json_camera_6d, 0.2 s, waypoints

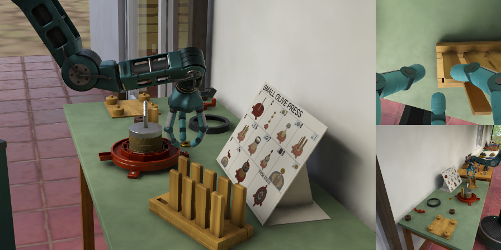R -9 41 1457, -3 94 35, 15 35 -92, 35, tips 0 -27 153, 22 13 153, -22 13 152. Base. Camera 723, 3 -94 -35
{"arm": {"position": [-0.009, 0.041, 1.457], "rotation": [0.988, -0.026, 0.149, 0.149, 0.351, -0.925], "gripper": 0.035, "thumb": [0.000, -0.027, 0.153], "index": [0.022, 0.013, 0.153], "middle": [-0.022, 0.013, 0.152]}, "base": [0.000, 0.000, 0.000]}

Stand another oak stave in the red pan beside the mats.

{"arm": {"position": [-0.003, 0.056, 1.437], "rotation": [0.983, -0.044, 0.179, 0.183, 0.344, -0.921], "gripper": 0.036, "thumb": [0.000, -0.027, 0.153], "index": [0.023, 0.013, 0.153], "middle": [-0.022, 0.013, 0.151]}, "base": [0.000, 0.000, 0.000]}
